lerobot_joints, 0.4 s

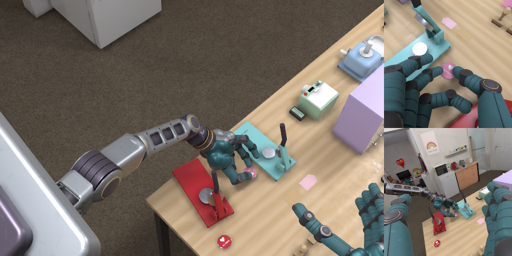R joints 102 30 19 97 66 89 -38, 385 -751 481, 93 36 -7, 33 -90 -29, 202, tips 0 -119 232, 37 116 235, 0 116 235, -37 116 235. L joints -37 99 -17 39 58 43 -4, 709 -560 69, -4 -67 -74, -100 3 2, 24, tips 0 27 231, 37 -52 235, 0 -26 236, -37 34 156. Torso joints 230. Camera -164 -357 1701, 54 1 -84, 3 -100 1
{"right_j1.pos": 101.5, "right_j2.pos": 30.3, "right_j3.pos": 19.1, "right_j4.pos": 96.7, "right_j5.pos": 65.5, "right_j6.pos": 89.3, "right_j7.pos": -38.0, "right_grip.pos": 100, "right_thumb_x.pos": 0.0, "right_thumb_y.pos": -119.0, "right_thumb_z.pos": 232.1, "right_index_x.pos": 36.8, "right_index_y.pos": 116.3, "right_index_z.pos": 234.7, "right_middle_x.pos": 0.0, "right_middle_y.pos": 116.3, "right_middle_z.pos": 234.7, "right_ring_x.pos": -36.8, "right_ring_y.pos": 116.3, "right_ring_z.pos": 234.7, "left_j1.pos": -36.7, "left_j2.pos": 98.9, "left_j3.pos": -17.5, "left_j4.pos": 39.4, "left_j5.pos": 57.9, "left_j6.pos": 42.8, "left_j7.pos": -4.4, "left_grip.pos": 12, "left_thumb_x.pos": 0.0, "left_thumb_y.pos": 26.7, "left_thumb_z.pos": 231.2, "left_index_x.pos": 36.8, "left_index_y.pos": -51.8, "left_index_z.pos": 234.8, "left_middle_x.pos": 0.0, "left_middle_y.pos": -25.7, "left_middle_z.pos": 236.1, "left_ring_x.pos": -36.8, "left_ring_y.pos": 34.5, "left_ring_z.pos": 155.6, "t1.pos": 229.6}

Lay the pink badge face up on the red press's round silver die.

{"right_j1.pos": 101.6, "right_j2.pos": 30.3, "right_j3.pos": 19.1, "right_j4.pos": 96.8, "right_j5.pos": 65.6, "right_j6.pos": 89.3, "right_j7.pos": -38.1, "right_grip.pos": 100, "right_thumb_x.pos": 0.0, "right_thumb_y.pos": -119.0, "right_thumb_z.pos": 232.1, "right_index_x.pos": 36.8, "right_index_y.pos": 116.3, "right_index_z.pos": 234.7, "right_middle_x.pos": 0.0, "right_middle_y.pos": 116.3, "right_middle_z.pos": 234.7, "right_ring_x.pos": -36.8, "right_ring_y.pos": 116.3, "right_ring_z.pos": 234.7, "left_j1.pos": -36.1, "left_j2.pos": 98.3, "left_j3.pos": -17.9, "left_j4.pos": 39.1, "left_j5.pos": 57.2, "left_j6.pos": 44.6, "left_j7.pos": -4.6, "left_grip.pos": 5, "left_thumb_x.pos": 0.0, "left_thumb_y.pos": 19.1, "left_thumb_z.pos": 228.3, "left_index_x.pos": 36.9, "left_index_y.pos": -52.2, "left_index_z.pos": 235.1, "left_middle_x.pos": 0.0, "left_middle_y.pos": -15.9, "left_middle_z.pos": 232.7, "left_ring_x.pos": -36.9, "left_ring_y.pos": 34.8, "left_ring_z.pos": 156.3, "t1.pos": 229.6}
